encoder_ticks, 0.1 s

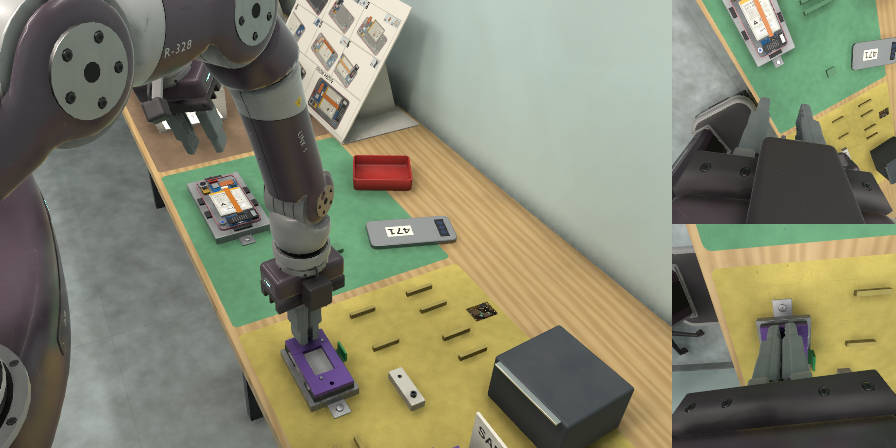R joints -35 65 17 79 0 18 118, 409 58 45, 1 1 -100, 99 11 1, 6. L joints 19 -7 62 107 19 -1 17, 362 295 222, 30 11 -95, 79 -58 19, 33. Torso joints 859. Base. Camera 185 -504 674, 35 72 -60, 90 -43 0
1648,2790,2245,2950,2053,2248,3392,6,2264,1967,2759,3262,2266,2039,2240,33,859,0,0,2048

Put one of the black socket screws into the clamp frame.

1649,2784,2251,2950,2046,2243,3727,0,2264,1968,2757,3263,2267,2038,2240,33,859,0,0,2048
